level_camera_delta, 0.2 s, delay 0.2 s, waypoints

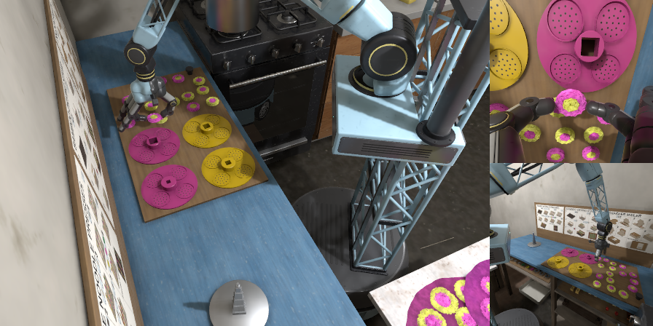R -335 887 1011, -5 100 0, -93 -4 -37, 48, tips 0 -37 159, 30 119 162, 0 34 160, -30 113 166. Base. Camera 947, -1 75 66, 100 1 0

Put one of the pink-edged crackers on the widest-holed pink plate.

R524508466499507499485t500502499i500500500m500498499r500500500 B500500500
